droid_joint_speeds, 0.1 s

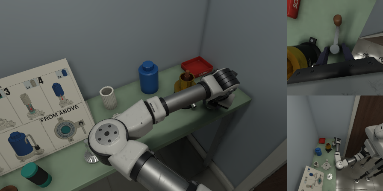R joints -24 93 86 127 104 76 -37, 595 -314 21, 25 -32 -92, -91 -41 -10, 42. Torso joints 535. Camera 349 152 601, 58 -35 -73, -58 -81 -7

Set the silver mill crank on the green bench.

[0.00, 0.00, 0.00, 0.00, 0.00, 0.00, 0.00, 0.56, 0.000]
